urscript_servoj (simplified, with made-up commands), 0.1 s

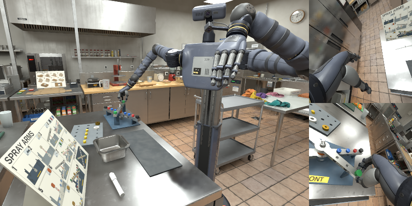R joints 65 129 -121 100 37 -5 70, 112 -695 1026, 0 1 -100, 69 -73 -1, 17, tips 14 31 124, 24 64 125, 6 62 124, -10 42 56, -22 41 51. L joints 81 49 -53 107 63 -97 47, 563 238 1328, 0 0 -100, -100 0 0, 96, tips 15 12 123, 21 -106 124, 4 -106 125, -13 -107 122, -28 -104 102. Torso joints 890. Base. Camera 1100 383 1392, -77 -58 -26, -60 80 1
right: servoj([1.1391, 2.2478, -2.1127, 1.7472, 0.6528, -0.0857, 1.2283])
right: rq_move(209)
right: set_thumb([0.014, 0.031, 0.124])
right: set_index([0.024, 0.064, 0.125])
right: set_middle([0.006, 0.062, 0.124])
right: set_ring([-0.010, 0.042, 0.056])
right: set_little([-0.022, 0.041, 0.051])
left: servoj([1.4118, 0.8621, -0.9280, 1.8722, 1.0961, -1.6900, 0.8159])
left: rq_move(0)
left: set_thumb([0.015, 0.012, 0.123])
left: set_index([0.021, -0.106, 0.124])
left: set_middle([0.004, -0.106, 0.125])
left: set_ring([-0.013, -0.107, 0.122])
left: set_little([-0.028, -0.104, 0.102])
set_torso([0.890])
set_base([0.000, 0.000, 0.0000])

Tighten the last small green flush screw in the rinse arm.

right: servoj([1.3747, 2.3087, -2.1085, 1.8631, 0.6198, -0.5775, 1.4635])
right: rq_move(250)
right: set_thumb([0.018, 0.044, 0.121])
right: set_index([0.023, 0.058, 0.124])
right: set_middle([0.006, 0.058, 0.123])
right: set_ring([-0.010, 0.043, 0.056])
right: set_little([-0.021, 0.041, 0.051])
left: servoj([1.4141, 0.8572, -0.9295, 1.8669, 1.0945, -1.6910, 0.8148])
set_base([0.000, 0.000, -0.0002])
